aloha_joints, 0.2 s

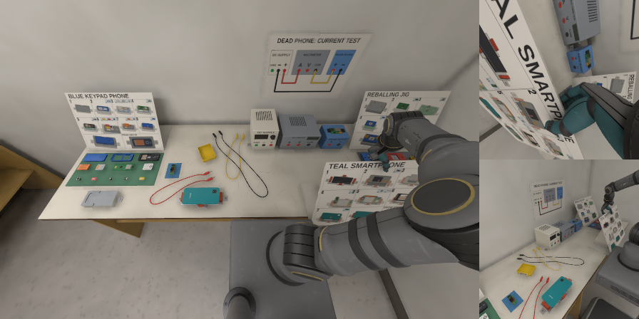R joints -76 -22 -111 106 134 -50 152, 325 -344 242, -47 -48 -74, 86 -5 -51, 26, tips 13 20 105, 17 59 105, 3 58 105. Torso joints 574. Base. Camera 11 158 736, 57 0 -82, 0 -100 0
[-1.332, -0.388, -1.935, 1.856, 2.343, -0.878, 2.649, 0.32, 0.013, 0.020, 0.105, 0.017, 0.059, 0.105, 0.003, 0.058, 0.105, 0.574, 0.000, 0.000, 0.000]

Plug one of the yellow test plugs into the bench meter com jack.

[-1.351, -0.385, -1.915, 1.806, 2.363, -0.933, 2.641, 0.32, 0.013, 0.020, 0.105, 0.017, 0.059, 0.105, 0.003, 0.058, 0.105, 0.575, 0.000, 0.000, 0.000]
